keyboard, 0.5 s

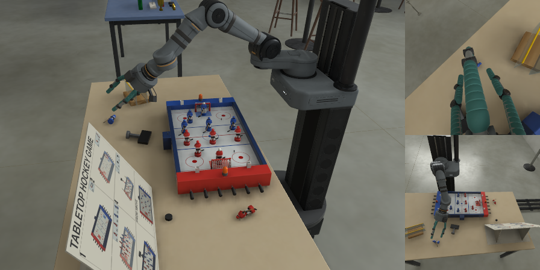R -340 639 1212, -72 67 19, -2 -28 96, 80. Base. Camera 739, 1 55 83, 100 -1 0

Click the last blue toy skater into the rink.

> a26 f29 w4 i6 q10 j1
